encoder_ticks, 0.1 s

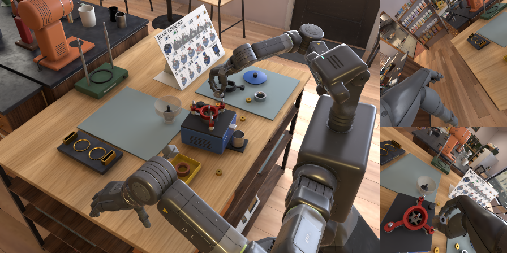R joints 107 60 -94 119 64 -86 77, 475 -266 230, 0 -1 -100, 95 -31 0, 14, tips 16 34 124, 24 61 125, 6 64 126, -10 43 56, -22 42 51. L joints 11 109 18 94 107 -78 9, 398 487 409, 0 0 -100, -100 0 0, 96, tips 15 12 123, 21 -106 124, 4 -106 125, -13 -107 122, -28 -104 102. Torso joints 296. Base. Camera 27 858 1142, 34 -65 -68, -90 -44 -2
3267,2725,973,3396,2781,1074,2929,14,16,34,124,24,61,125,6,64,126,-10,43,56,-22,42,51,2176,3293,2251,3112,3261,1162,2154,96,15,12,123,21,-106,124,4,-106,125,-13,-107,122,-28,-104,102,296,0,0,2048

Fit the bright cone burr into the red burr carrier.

3261,2654,982,3368,2793,1085,2927,1,16,49,118,23,55,123,5,54,121,-10,43,56,-21,41,52,2176,3292,2251,3113,3260,1162,2154,96,15,12,123,21,-106,124,4,-106,125,-13,-107,122,-28,-104,102,297,0,0,2048
